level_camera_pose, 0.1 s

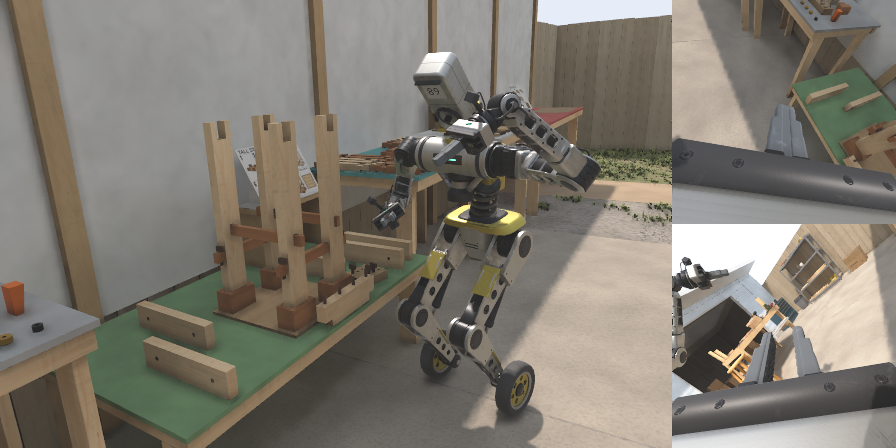R 148 480 1662, -12 -15 -98, -83 55 2, 22. L 229 206 1195, -79 52 -31, -38 -4 92, 0. Base. Camera 846, -2 28 96, 100 5 0
R537620665488485402417555502022 L557551549421552469462496592000 B500500500

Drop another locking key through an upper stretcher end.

R534625676490487401410544503022
